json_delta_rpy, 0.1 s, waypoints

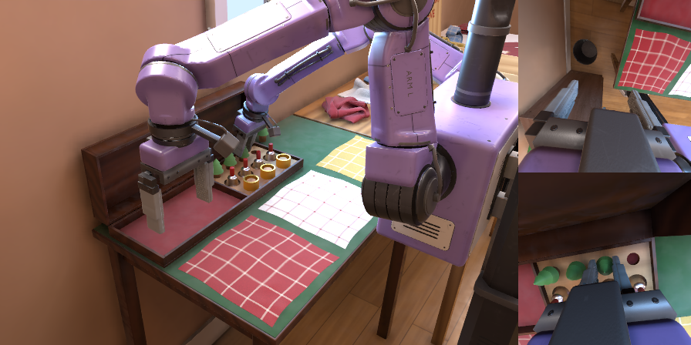R 638 -52 54, 33 0 -94, 0 -100 0, 29. L 329 476 268, 0 0 -100, 0 -100 0, 94. Base. Camera -137 888 692, 52 -69 -51, -79 -61 0

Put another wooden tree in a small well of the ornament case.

{"right": {"position": {"x": 0.1, "y": -0.1, "z": -0.6}, "grip": 0.29}, "left": {"position": {"x": 0.1, "y": 0.0, "z": -0.1}}, "base": {"forward": 0.0, "left": 0.0, "turn_left": -0.1}}
